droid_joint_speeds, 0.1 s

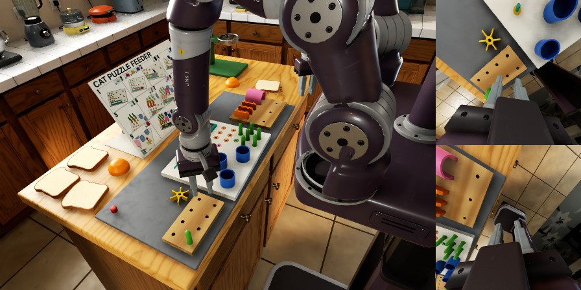R joints 46 33 11 136 -30 1 35, 239 -374 133, -1 0 -100, -78 -63 1, 27. L joints -1 22 38 112 7 7 -56, 349 179 111, 1 -1 -100, -77 -64 0, 27. Torso joints 921. Base. Camera 56 564 640, 41 -66 -63, -87 -48 -6

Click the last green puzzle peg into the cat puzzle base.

[0.00, 0.01, -0.02, 0.01, 0.00, 0.00, 0.00, 0.71, 0.80, 0.00, 0.02, 0.01, -0.32, -0.02, -0.45, 0.71, 0.000, 0.000, 0.000, 0.00]
